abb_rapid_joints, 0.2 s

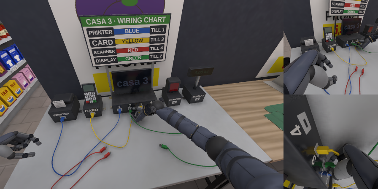R joints 42 24 -48 72 -117 46 -16, 684 -68 45, 71 69 -12, -18 1 -98, 0, tips 13 39 123, 16 61 126, 7 45 63, -10 43 56, -22 42 51. L joints -18 63 20 111 105 -55 2, 440 331 179, -3 -65 -76, -98 17 -11, 13, tips 14 -27 124, 15 -67 125, 7 -44 74, -10 -40 66, -21 -39 59. Torso joints 730. Base. Head -12 40. Camera 131 -18 631, 75 -16 -64, -21 -98 0
T_ROB_R: MoveAbsJ [41.5,23.7,-48.4,72.2,-117.5,46.4,-15.6], vmax, fine, tool0;
T_ROB_R: g_MoveTo 0.0;
T_ROB_R: Set_thumb [12.9,39.0,123.1];
T_ROB_R: Set_index [16.1,61.1,125.8];
T_ROB_R: Set_middle [6.6,44.7,62.9];
T_ROB_R: Set_ring [-10.2,43.1,55.9];
T_ROB_R: Set_little [-22.2,42.2,50.6];
T_ROB_L: MoveAbsJ [-18.5,63.1,20.1,110.9,105.0,-54.8,1.8], vmax, fine, tool0;
T_ROB_L: g_MoveTo 13.1;
T_ROB_L: Set_thumb [14.5,-27.1,124.0];
T_ROB_L: Set_index [14.9,-66.8,125.5];
T_ROB_L: Set_middle [6.5,-43.5,73.9];
T_ROB_L: Set_ring [-10.3,-40.1,66.4];
T_ROB_L: Set_little [-21.2,-39.1,59.3];
Set_torso [729.6];
Set_base [0.0,0.0,0.0];
Set_head [-12.2,39.7];

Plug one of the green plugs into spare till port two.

T_ROB_R: MoveAbsJ [42.6,23.0,-48.0,69.9,-116.5,45.9,-17.2], vmax, fine, tool0;
T_ROB_R: g_MoveTo 0.1;
T_ROB_R: Set_thumb [19.8,71.1,106.6];
T_ROB_R: Set_index [22.9,24.7,106.3];
T_ROB_R: Set_middle [6.5,44.8,63.8];
T_ROB_R: Set_ring [-10.7,42.8,56.2];
T_ROB_R: Set_little [-21.9,42.3,50.4];
T_ROB_L: MoveAbsJ [-17.9,63.3,19.3,110.5,105.1,-54.6,1.8], vmax, fine, tool0;
T_ROB_L: g_MoveTo 13.3;
T_ROB_L: Set_thumb [14.3,-26.8,124.1];
T_ROB_L: Set_index [14.8,-67.0,125.5];
T_ROB_L: Set_middle [5.7,-43.6,74.1];
T_ROB_L: Set_ring [-10.4,-40.0,66.3];
T_ROB_L: Set_little [-21.6,-38.8,59.4];
Set_base [0.2,0.0,0.0];
